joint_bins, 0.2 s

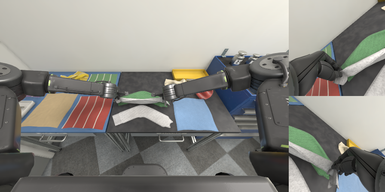R joints 102 32 -127 113 -136 66 -69, 524 -129 898, 3 -1 -100, 98 -21 3, 0, tips 11 43 103, 18 38 104, 2 44 107, -10 38 103, -23 40 92. L joints 101 41 -126 113 42 -62 103, 534 171 898, 3 0 -100, -98 -18 -3, 0, tips 12 -32 105, 18 -43 106, 4 -41 106, -11 -38 102, -24 -40 92. Torso joints 729. Base. Head 0 50. Camera 132 0 1395, 64 0 -77, 0 -100 0

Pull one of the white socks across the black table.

124 130 126 137 120 133 137 0 128 128 128 128 128 128 128 128 128 128 128 128 128 128 128 124 131 127 137 119 122 136 0 128 128 128 128 128 128 128 128 128 128 128 128 128 128 128 128 128 128 128 128 128
